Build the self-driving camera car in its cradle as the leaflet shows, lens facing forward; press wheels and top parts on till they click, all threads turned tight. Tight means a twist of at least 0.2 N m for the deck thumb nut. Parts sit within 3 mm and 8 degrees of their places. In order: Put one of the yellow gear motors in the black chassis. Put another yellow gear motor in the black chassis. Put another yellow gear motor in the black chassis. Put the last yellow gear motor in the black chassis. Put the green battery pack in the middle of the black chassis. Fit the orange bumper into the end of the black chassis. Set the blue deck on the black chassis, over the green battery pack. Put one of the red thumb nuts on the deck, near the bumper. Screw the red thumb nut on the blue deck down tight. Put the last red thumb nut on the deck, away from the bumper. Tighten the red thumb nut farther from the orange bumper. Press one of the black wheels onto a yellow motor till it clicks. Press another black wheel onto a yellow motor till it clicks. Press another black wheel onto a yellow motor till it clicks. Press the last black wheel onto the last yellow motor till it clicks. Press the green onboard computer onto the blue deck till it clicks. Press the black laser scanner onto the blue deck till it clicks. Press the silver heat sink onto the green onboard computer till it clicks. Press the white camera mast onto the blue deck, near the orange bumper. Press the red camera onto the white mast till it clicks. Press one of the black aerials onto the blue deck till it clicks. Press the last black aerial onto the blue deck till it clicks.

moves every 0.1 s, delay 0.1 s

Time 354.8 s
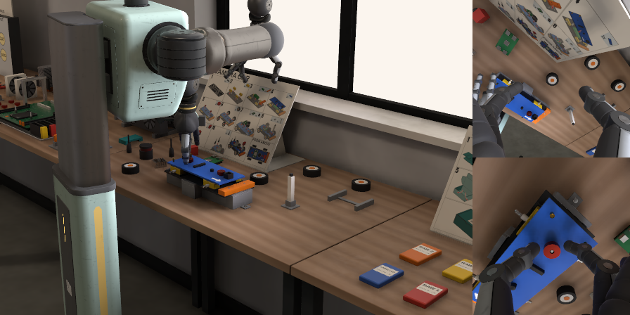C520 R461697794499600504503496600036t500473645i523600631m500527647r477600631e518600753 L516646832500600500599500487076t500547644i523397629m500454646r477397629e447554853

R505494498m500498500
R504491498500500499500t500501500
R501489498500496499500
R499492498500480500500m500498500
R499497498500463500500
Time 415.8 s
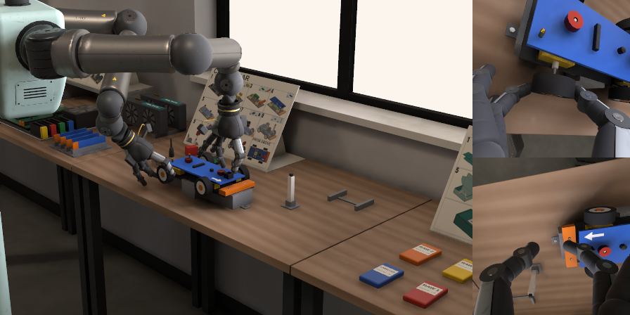C520 R495683736500600500437500578032t500475645i523603629m500524647r477603629e473593670 L443706778560576527572464440049t500536644i523422645m500469646r477422645e419599806

L502499504
hold
L499499500
hold
L499499501
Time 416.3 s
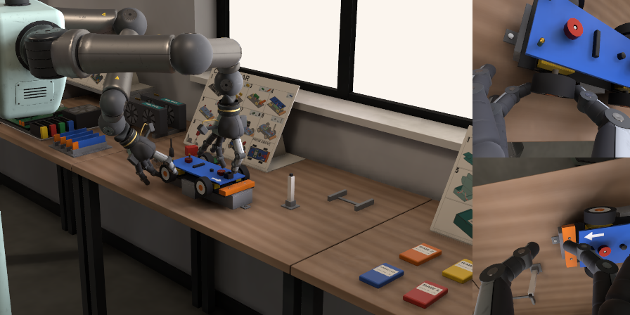C520 R495683736500600500437500578032t500475645i523603629m500524647r477603629e473593670 L444706780560576526572464440049t500536644i523422645m500469646r477422645e418599808

L501499503
L504499506
L505499507
L506499507
L508499509
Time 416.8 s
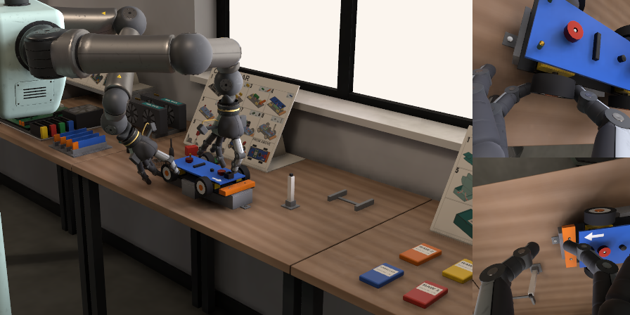C520 R494683736500600500437500578032t500475645i523603629m500524647r477603629e473593670 L445706781560576526572464440049t500536644i523422645m500469646r477422645e418598811

L510499511
L511499512
L509499511
L504499507
L500499502
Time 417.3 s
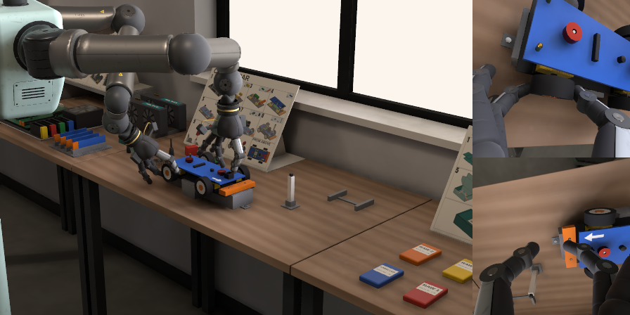C520 R494683736500600500437500578032t500475645i523603629m500524647r477603629e473593670 L446706782560576525571464440049t500535644i523422645m500468646r477422645e417597813

L496500498
L493499496
L493499496
hold
hold
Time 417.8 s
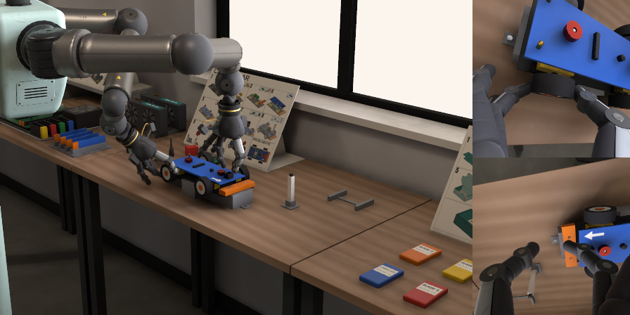C520 R495684737500600500437500578032t500475645i523603629m500524647r477603629e474593670 L445706781560575526571464440049t500535644i523422645m500468646r477422645e418599809

hold
L496499499501500500500t500473492m500540484
Lt500491498m500515497
L497499499t500501500m500500501
Lm500499500
